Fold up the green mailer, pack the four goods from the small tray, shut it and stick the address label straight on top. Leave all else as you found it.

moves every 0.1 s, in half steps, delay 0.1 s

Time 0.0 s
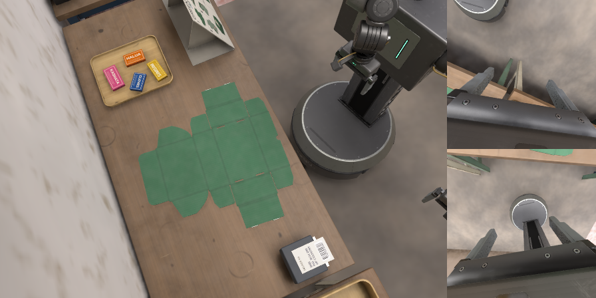C570 R584763400500600500436500577110e539681444 L641780295500600500564500423110e693690325

hold
E490508
E465527
E435550
E415565
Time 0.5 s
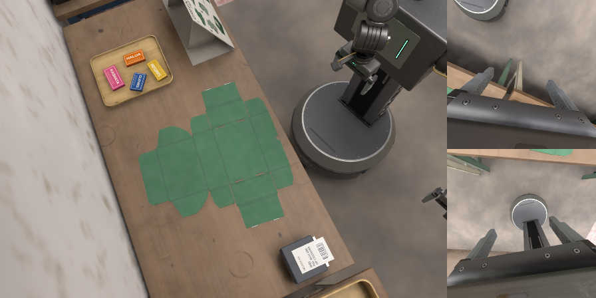C570 R584763400500600500436500577110e539681444 L641780295500600500564500423110e693690325

E416564
E440546
hold
hold
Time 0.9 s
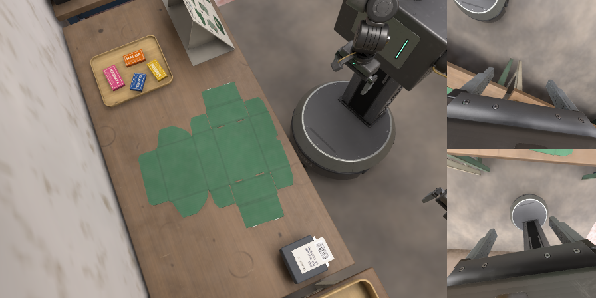C570 R584763400500600500436500577110e539681444 L641780295500600500564500423110e693690325

hold
hold
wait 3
R500496500 L500496500
R500488500e500488500 L500488500e500488500
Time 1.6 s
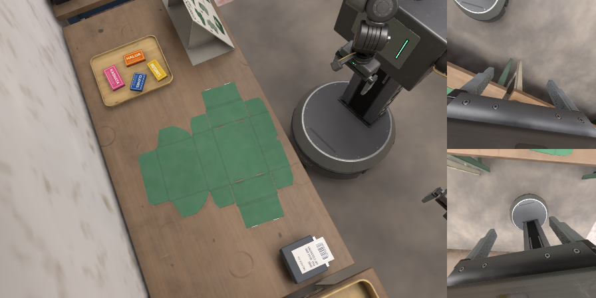C570 R584763400500600500436500577110e539681444 L641780295500600500564500423110e693690325

R500476500e500476500 L500476500e500476500
R499466502e498464499 L499464502e500464500
R500458503e500458500 L500456503e500458500
R502448501e502452504 L500448500e500452503
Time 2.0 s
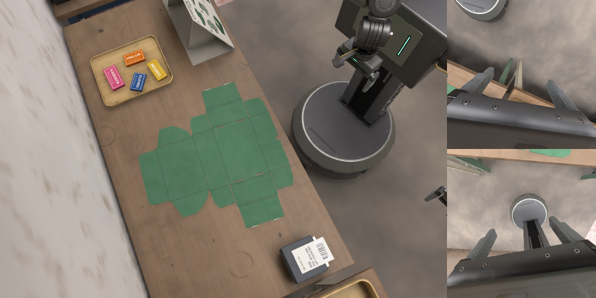C570 R584758400500600500436500577110e539677444 L641774295500600500564500423110e693686325

R500446500e503452505 L500446500e499452504
R500450500e502454504 L500450500e500454503
R500456500e500456500 L500456500e500456500
R500458500e498456499 L500458500e500456500
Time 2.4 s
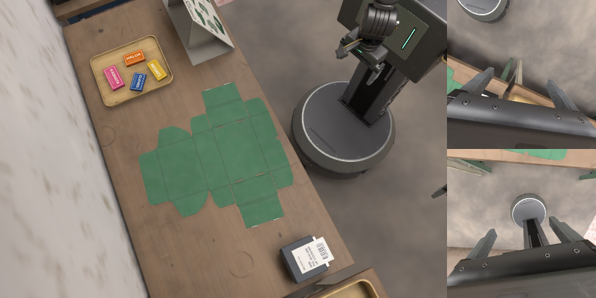C570 R584747400500600500436500577110e539667445 L641764295500600500564500423110e693676326

R500456500e500456500 L500456500e500456500
R500458500e500458500 L499456502e500458500
R499460502e498460499 L499460502e500460500
R499460502e498460499 L502460501e501458498
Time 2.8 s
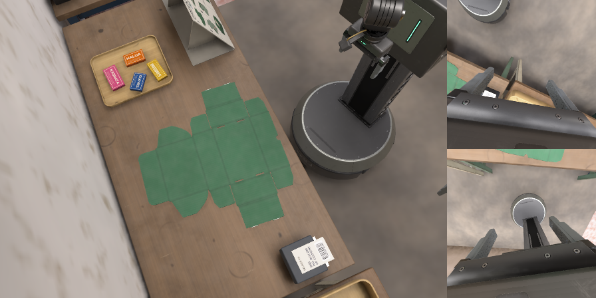C570 R584739400500600500436500577110e539658445 L641755295500600500564500423110e693667326

R500456500e500456500 L500458500e500456500
R500454500e502454501 L500454500e500456500
R500456500e500456500 L500456500e500456500
R500458500e498458499 L500456500e500456500
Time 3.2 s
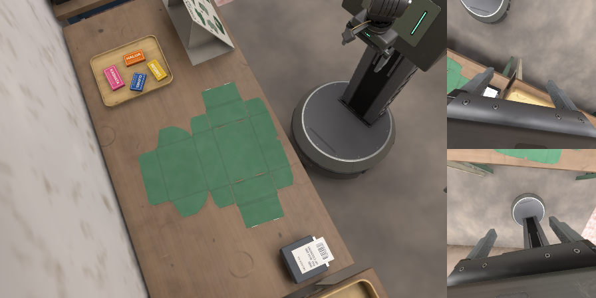C570 R584730400500600500436500577110e539650445 L641746295500600500564500423110e693658326

R502458501e500458500 L499456502e500456500
R500456500e500456500 L499456502e500456500
R499456502e500456500 L500456500e500456500
R499454502e500456500 L500456500e500456500
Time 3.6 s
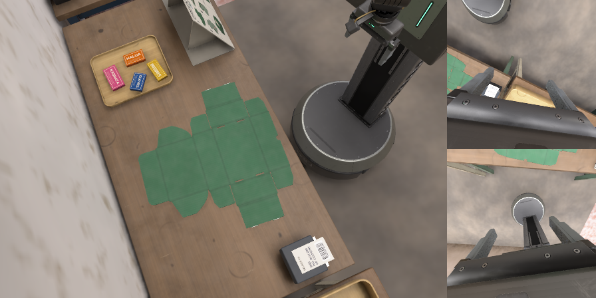C570 R584721400500600500436500577110e539641445 L641738295500600500564500423110e693650326

R500458500e500456500 L500458500e500458500
R500458500e500458500 L502458501e500458500
R500458500e500458500 L500458500e500458500
R502462501e497460497 L500462500e500460497
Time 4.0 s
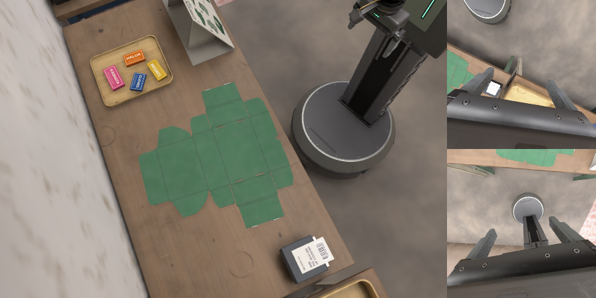C570 R584712400500600500436500577110e539632445 L641729295500600500564500423110e693641326

R500472500e495466493 L499472502e499466494
R499484502e497478495 L499484502e501478496
L500494500
hold
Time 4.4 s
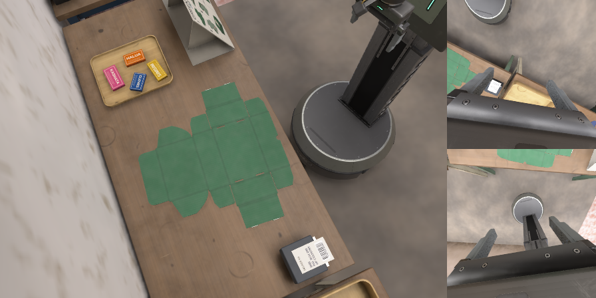C570 R584707400500600500436500577110e539625444 L641724295500600500564500423110e693634325

hold
hold
hold
B502500500
B511500501
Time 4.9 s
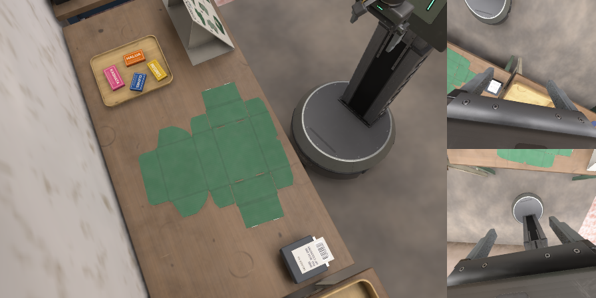C570 R584707400500600500436500577110e539625444 L641724295500600500564500423110e693634325

B525500501
B540500502
R488504490 B551500502
B558500503
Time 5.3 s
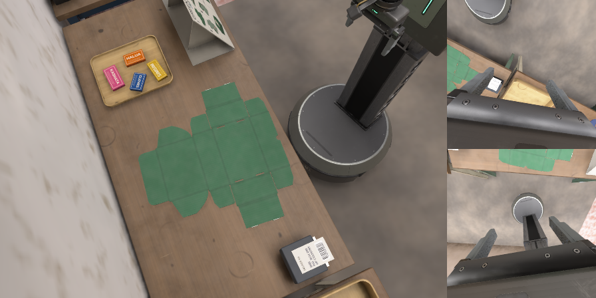C570 R578707395499600500436500577110e532625437 L635723290499600499564500423110e686634319

B560500503
B558500504
B553500503
B542500503
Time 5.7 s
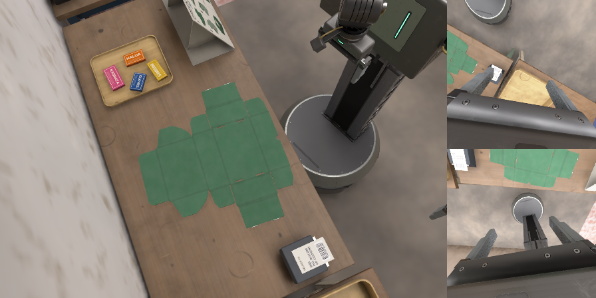C570 R557708377500600500435500576110e513625421 L615724273500600500565500424110e668634303

B529500502
B514500500
B506500493
B506500479
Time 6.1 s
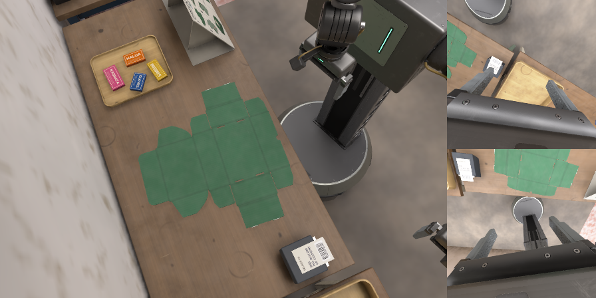C570 R547708367500600501435500576110e503625411 L606724264500600500565500424110e659634295

L502494507 B511500462
L490500500 B515499447
L481504495 B519499436
R485504497 B521499431
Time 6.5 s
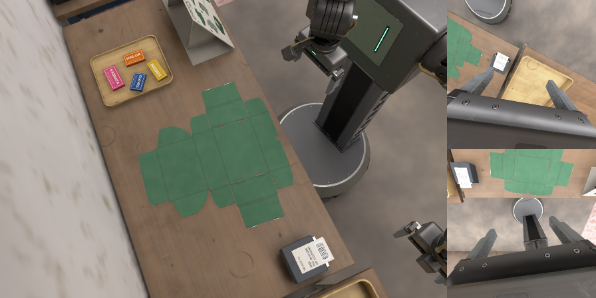C570 R541707372499600500442500582110e499625419 L589723263499600500558500418110e642634288

B521499432
B519499437
B516499446
B512499461
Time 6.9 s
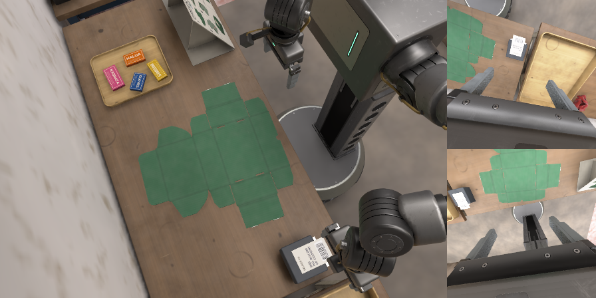C570 R522708380500600500460500592110e492625434 L547724263500600500540500408110e606634278

L505500498 B507500478
hold
R506498496 L508500496
hold
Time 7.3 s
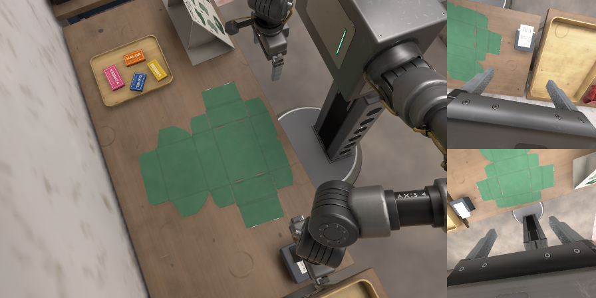C570 R516708385500600500467500594110e490625441 L532724266500600500533500406110e592634276

hold
hold
hold
hold
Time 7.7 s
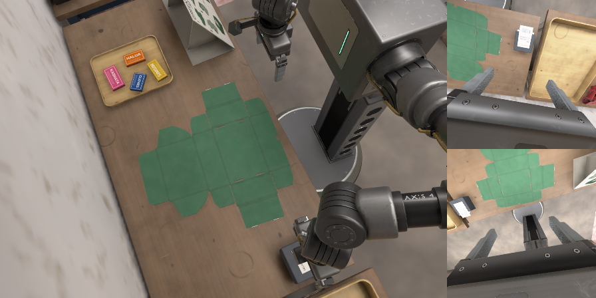C570 R517707384500600500467500594110e490625440 L534724266500600500533500406110e593634276

hold
hold
hold
hold
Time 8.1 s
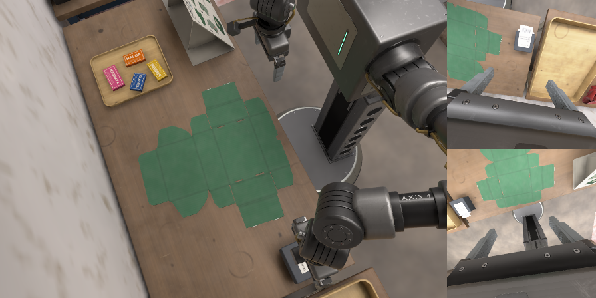C570 R517707384500600500467500594110e490625441 L534724266500600500533500406110e593634276

L500500500
L502502494499498502500
L509506486501494504500
L516508478502492507500
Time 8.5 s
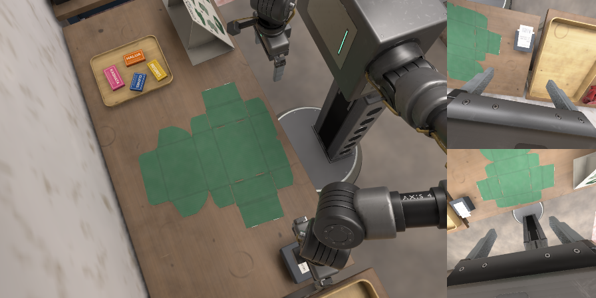C570 R516707384500600500467500594110e490625441 L534724266499600500534500406110e593634275

L521512469503490510500
L525520464504488512500e548532483
L526530463504486512500e553540481
L529538461505484515500e559550478
